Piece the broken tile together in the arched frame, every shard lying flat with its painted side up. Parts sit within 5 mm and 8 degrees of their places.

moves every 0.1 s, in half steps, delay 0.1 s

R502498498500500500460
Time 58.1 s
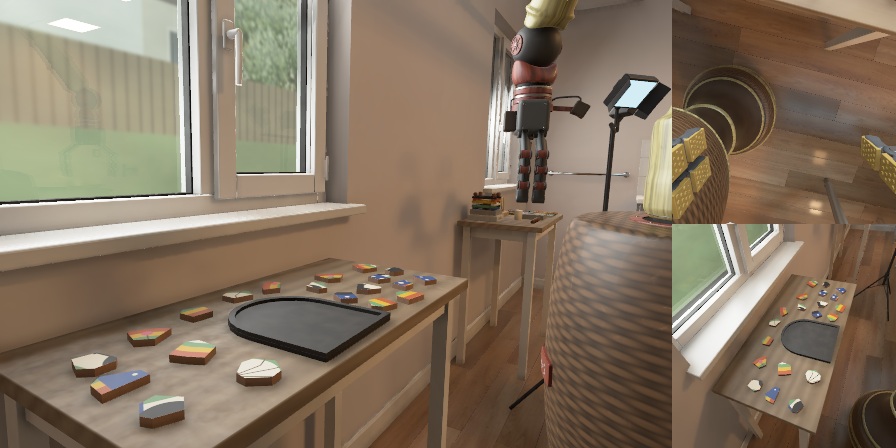C507 R585520458500600499529501596132e597368393

R491502507500510500460
R471510518500526500460
R445524539500546500500
R422536555500562500500
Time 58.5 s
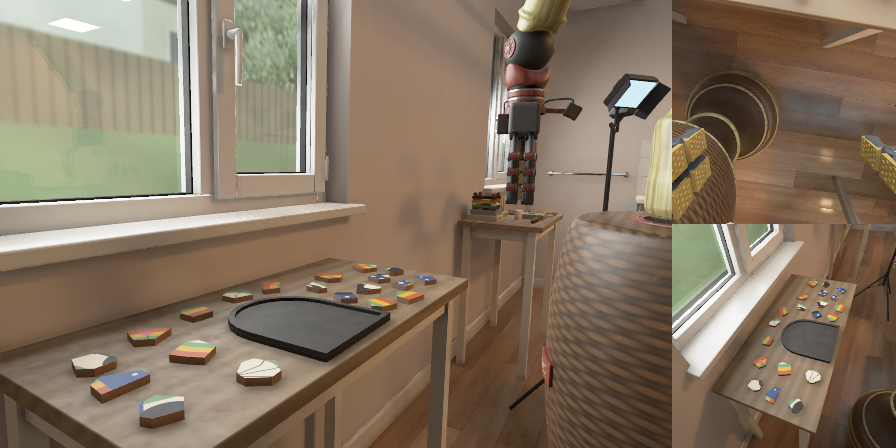C507 R582522460500600499540501592130e596369396

R409542566502572502460
R403544568502576502460
R405542566502578502460
R405542566502578502460
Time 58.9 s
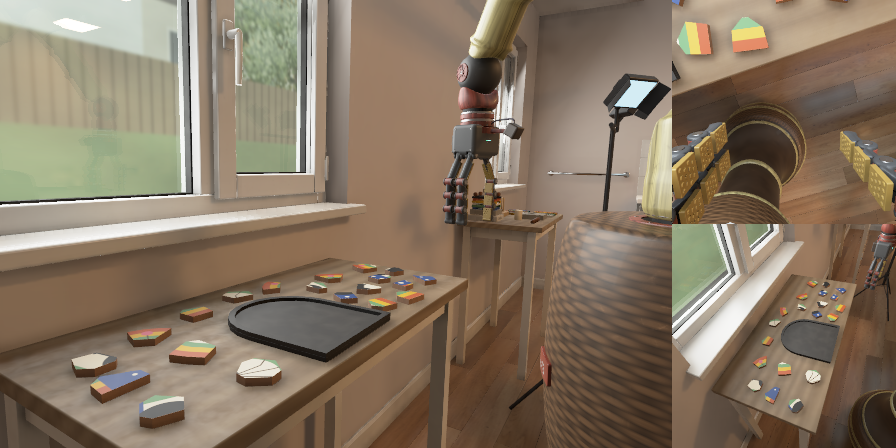C507 R563531474501600499580500561098e586377411

R405542566502576502467
R405542566502576502500
R405542568502576502500
R405542568504578504500
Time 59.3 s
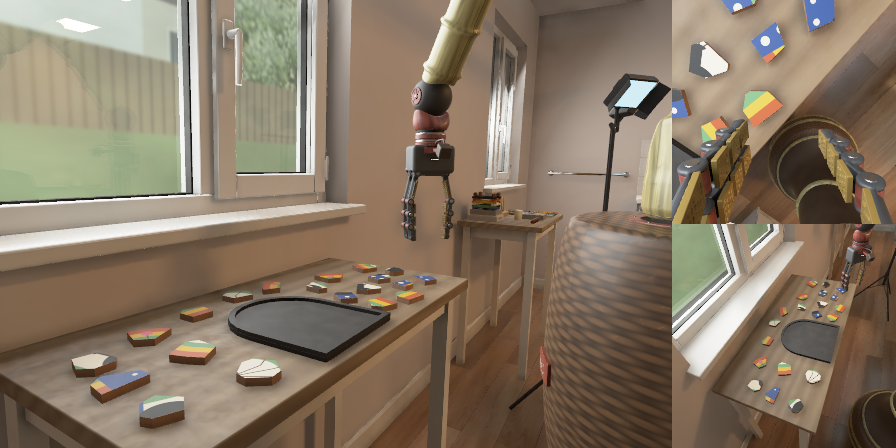C507 R544540487501600499599499511062e574388425

R403542568504578504500
R405542568502578502500
R405540568502576502500
R405542568502576502500
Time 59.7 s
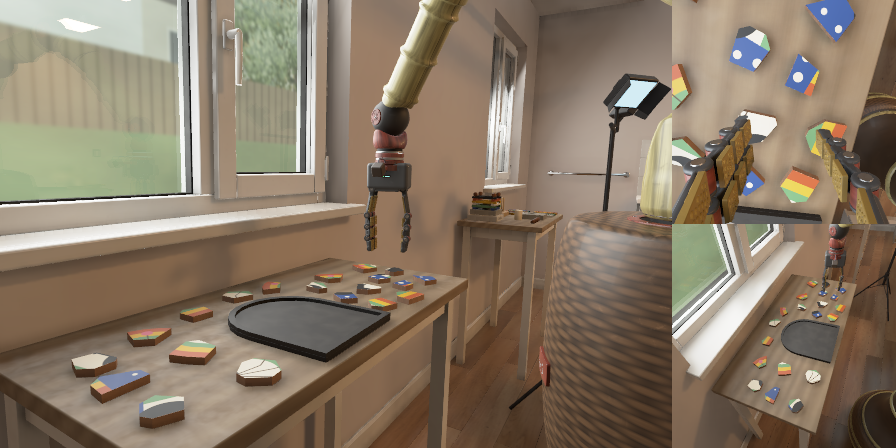C507 R524550501501600499591498458061e562402437

R405542568504578502500
R405542568504578502500
R413536564504572504500
R428530552502564504500
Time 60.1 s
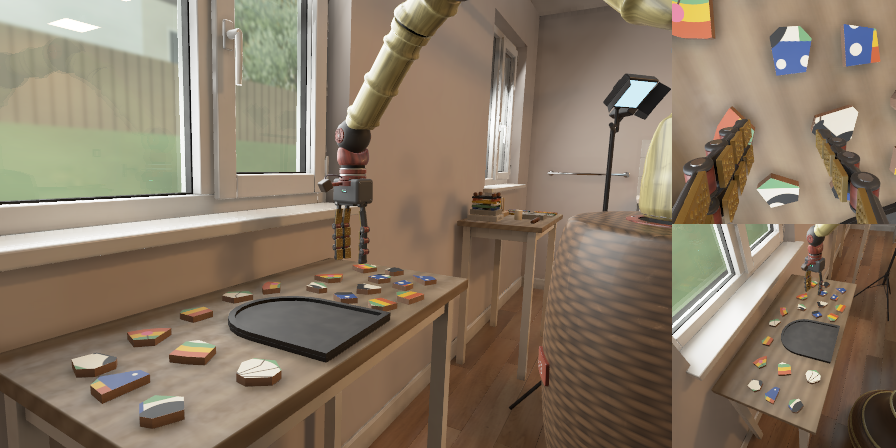C507 R505560515502600499557498418061e550419446

R449520536502552502500
R468510525502538502500
R483502513502522502500
R494498504
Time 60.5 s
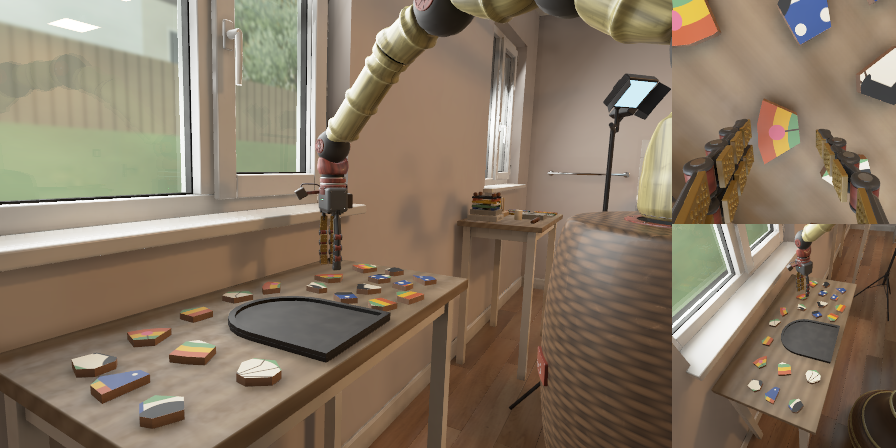C507 R495564522501600499526499403061e544434450

hold
hold
hold
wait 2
R504492496
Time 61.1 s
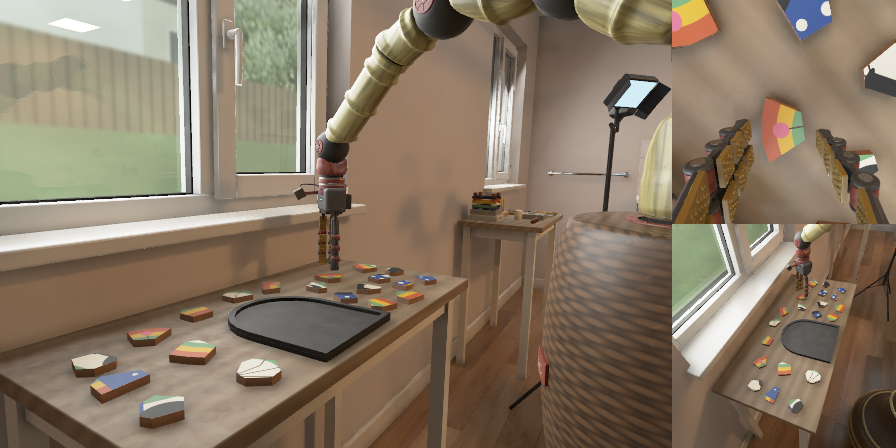C507 R495565522500600499525499403061e544434450

R503492494
hold
hold
hold
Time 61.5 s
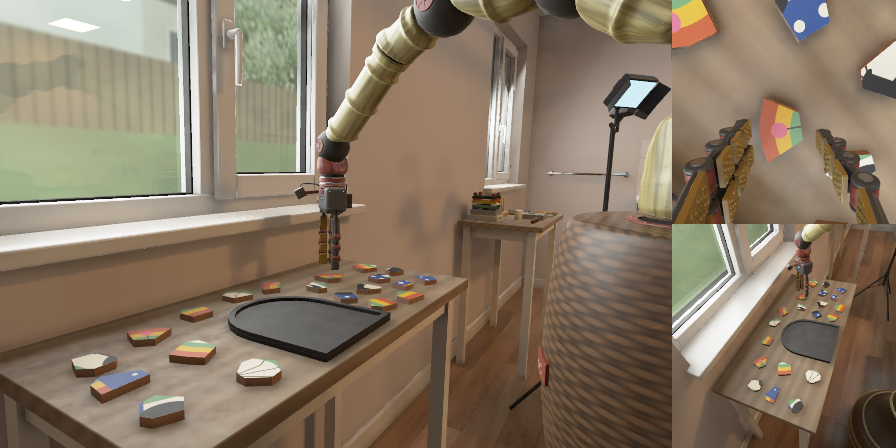C507 R495564522500600500525499403061e544433450

R502510502
R504522504500498500500
R506528503
R504522502502498502500
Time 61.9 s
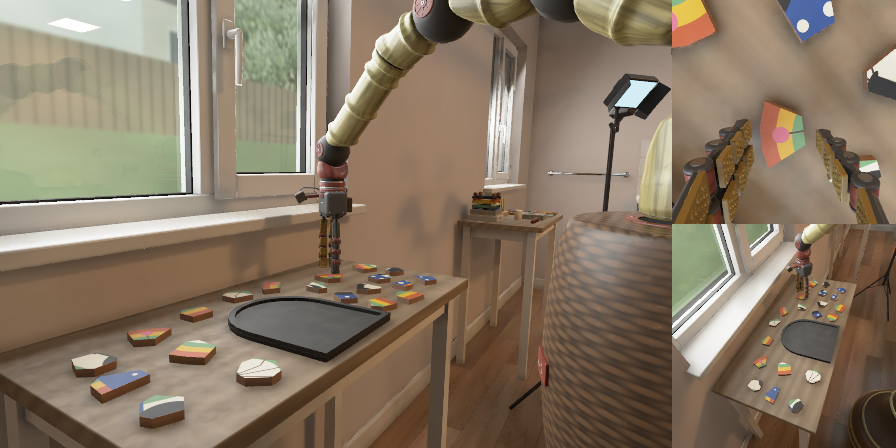C507 R495568523501600499526499404061e544435451

R502512500
R504506498502500500480
R502500498500500500500
R502500496
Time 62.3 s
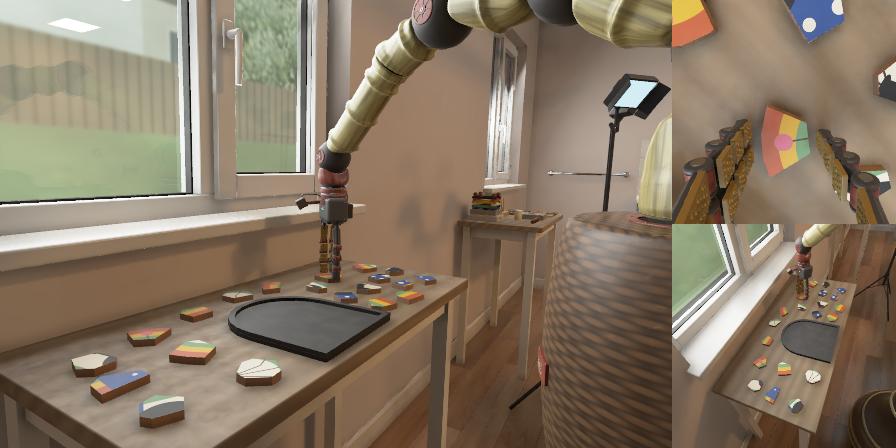C507 R495571523500600500527500404061e544438452

R502500498
hold
hold
hold
